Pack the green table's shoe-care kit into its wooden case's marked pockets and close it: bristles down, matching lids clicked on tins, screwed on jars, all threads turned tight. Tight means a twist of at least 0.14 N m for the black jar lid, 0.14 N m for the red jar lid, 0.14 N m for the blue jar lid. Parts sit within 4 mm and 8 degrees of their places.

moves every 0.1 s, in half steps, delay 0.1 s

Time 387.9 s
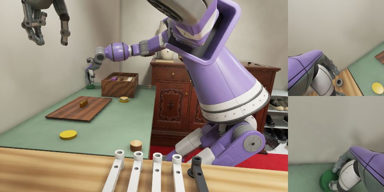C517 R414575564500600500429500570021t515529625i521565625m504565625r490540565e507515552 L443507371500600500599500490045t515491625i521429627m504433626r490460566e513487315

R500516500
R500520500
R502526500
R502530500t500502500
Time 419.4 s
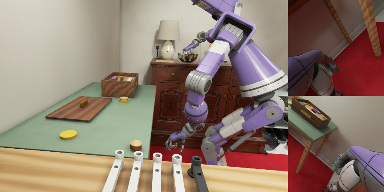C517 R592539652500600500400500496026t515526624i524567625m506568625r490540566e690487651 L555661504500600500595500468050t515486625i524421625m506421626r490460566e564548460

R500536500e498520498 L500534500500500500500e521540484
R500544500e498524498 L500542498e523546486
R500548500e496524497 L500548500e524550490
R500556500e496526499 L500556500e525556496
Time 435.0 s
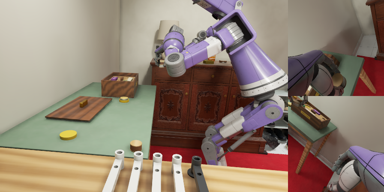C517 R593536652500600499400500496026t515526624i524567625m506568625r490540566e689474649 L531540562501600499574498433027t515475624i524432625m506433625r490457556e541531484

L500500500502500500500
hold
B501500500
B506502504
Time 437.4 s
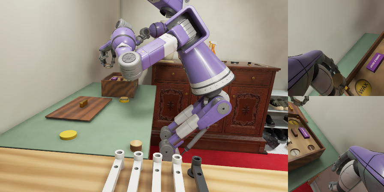C517 R480536625500600499408500462026t515526624i524567625m506568625r490540566e571474655 L452538521499600500592501461027t516475624i524432625m506434625r490457556e489531449

hold
hold
E498499
E483490
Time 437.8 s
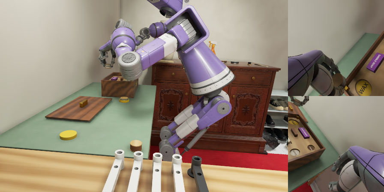C517 R479536625500600499408500462026t515526624i524567625m506568625r490540566e571474655 L452539520500600500592500461027t516475624i524432625m506434625r490457556e488531449

Lt500490498 E455474
E422455
E397441
E389437
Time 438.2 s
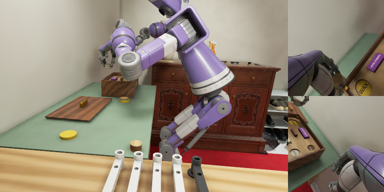C517 R479536625500600499408500462026t515526624i524567625m506568625r490540566e571474655 L452539520500600500592500461027t515475624i524432625m506434625r490457556e488531449

E402444
E433461
hold
hold
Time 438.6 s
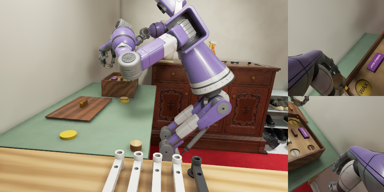C517 R479536625500600499408500462026t515526624i524567625m506568625r490540566e571474655 L452539520500600500592500461027t515475624i524432625m506434625r490457556e488531449

hold
hold
hold
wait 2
Le497480486
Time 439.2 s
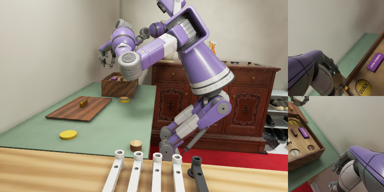C517 R479536625500600499408500462026t515526624i524567625m506568625r490540566e571474655 L452539520500600500592500461027t515475624i524432625m506434625r490457556e488531449

Le493454468
Le493438462
Le495436464
Le495436468
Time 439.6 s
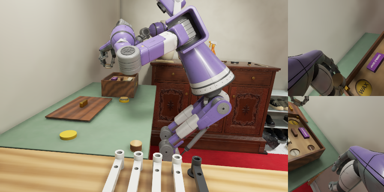C517 R479536625500600499408500462026t515526624i524567625m506568625r490540566e571474655 L452539520499600500592501461027t515475624i524432625m506433625r490457556e487523444

Le496436474
Le498442478
hold
hold
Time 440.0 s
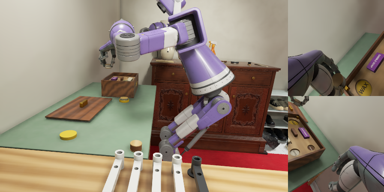C517 R479536625500600499408500462026t515526624i524567625m506568625r490540566e571474655 L452539521499600500592500461027t515475624i524432625m506433625r490457556e486511439

hold
hold
L512508525
L525518554498500502500
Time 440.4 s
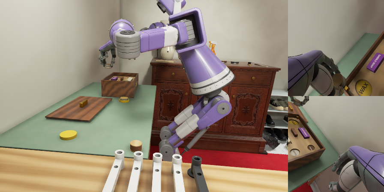C517 R479536625500600499408500462026t515526624i524567625m506568625r490540566e571474655 L452539521500600500592500461027t515475624i524432625m506433625r490457556e486509438

L535526581496502504500e456516576
L538528591494502504500e453516590
L542530597495502506500e454520604
L544530597496502504500e465524609
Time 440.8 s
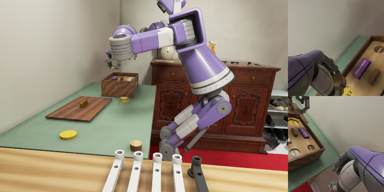C517 R479536625500600499408500462026t515526624i524567625m506568625r490540566e571474655 L459544537497600497592502460027t515475624i524432625m506433625r490457556e479513452

L542528595496502504500e475522610
L544530597496502504500e483522616
L542532597496502504500e485500610
L542532597497502506500e491488613
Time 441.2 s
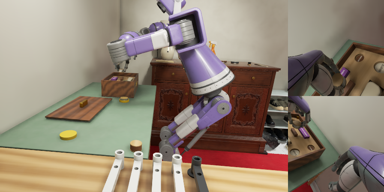C517 R479536625500600499408500462026t515526624i524567625m506568625r490540566e571474655 L470551560494600494591503459027t515475624i524432625m506433625r490457556e472517481

L540528593497502506500e503494612
L541528589496502504500e513506603
L534528573
L524526552498502502500
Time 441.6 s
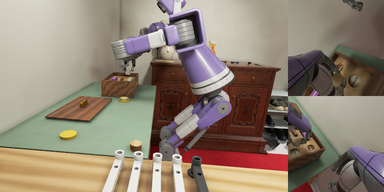C517 R479536625500600499408500462026t515526624i524567625m506568625r490540566e571474655 L477557576490599491590505458027t515475624i524432625m506433625r490457556e473517498

L510516525
hold
hold
hold
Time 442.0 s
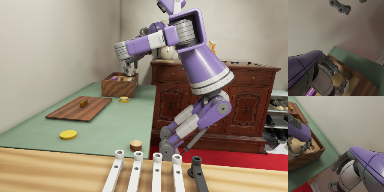C517 R479536625500600499408500462026t515526624i524567625m506568625r490540566e571474655 L479560581489599491590506457027t515475624i524432625m506433625r490457556e476518506

L502506498t499490498m500504499
L504512496502500502500
L502514496
L500510498
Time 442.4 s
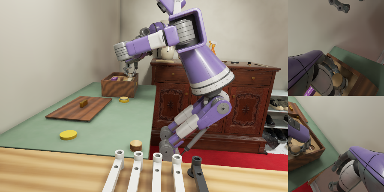C517 R479536625500600499408500462026t515526624i524567625m506568625r490540566e571474655 L479561581488599492590507457027t514475624i524432625m506433625r490457556e476520505

L500506502
L502502504t502491498
L504500504i500504499
L504500502t502492498
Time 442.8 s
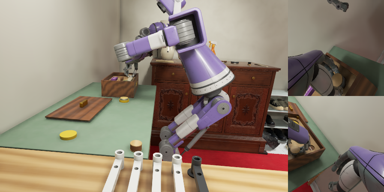C517 R479536625500600499408500462026t515526624i524567625m506568625r490540566e571474655 L480562581488599492590507457027t514475624i524432625m506433625r490457556e476520505

L502502502
L502504502
L500506500502500496500t501490498i499505499
L500506498505500494500m500505498
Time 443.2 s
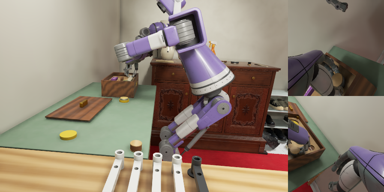C517 R479536625500600499408500462026t515526624i524567625m506568625r490540566e571474655 L480563581489599492590506457027t514475624i524432625m506433625r490457556e476521505

L498504496507500491500t501494499i499504499m500503499
L496502496509500491500
L496500496509500489500
L496502496509500489500t501493499
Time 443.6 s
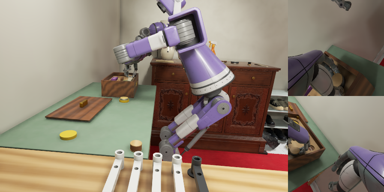C517 R479536625500600499408500462026t515526624i524567625m506568625r490540566e571474655 L480563581495600497590503457027t515475624i524432625m506433625r490457556e476522502

L496502496
L498500498
L500500500502500500500t501492498
hold
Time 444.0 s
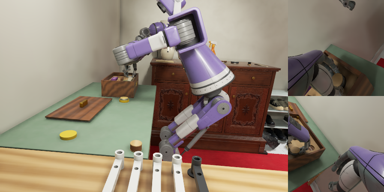C517 R479536625500600499408500462026t515526624i524567625m506568625r490540566e571474655 L479564581499600500591501457028t515475624i524432625m506433625r490457556e476523499

Lm500504498
hold
Li499505499
Lt501491498m500504499
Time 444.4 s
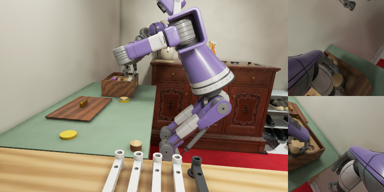C517 R479536625500600499408500462026t515526624i524567625m506568625r490540566e571474655 L479564581499600501591501458027t515475624i524432625m506433625r490457556e476524499

hold
L502502502
hold
hold
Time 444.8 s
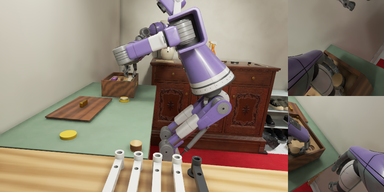C517 R479536625500600499408500462026t515526624i524567625m506568625r490540566e571474655 L480564581499600501591502458027t515475624i524432625m506433625r490457556e476524499

L500500500t501490498m500505498
Lt501495499i500503499m500503499
L500500500500498500500t499500500i500501500m500500501
Lt500501500i500499500m500499500
L500500500500500500500t500502500i500498500m500498500
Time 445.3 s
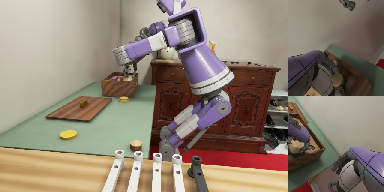C517 R479536625500600499408500462026t515526624i524567625m506568625r490540566e571474655 L480564581499600501591501458029t514476624i524431625m506432626r490457556e476524499

Lt500502500i500497500m500497500
Lt500503500i500497500m500497500
L500482498t500507500i500494500m500493500r500501504e494484500
L500454498r500501505e488470503
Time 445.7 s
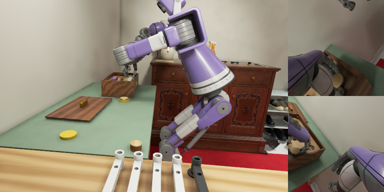C517 R479536625500600499408500462026t515526624i524567625m506568625r490540566e571474655 L480564581499600501591501458035t514478624i524428625m506429626r490457556e476524499

L497430482500502500500t501503501r500501505
L492422456r500501505e479448466
L490438453r500501505e479442460
L494468472r500501504e488460479
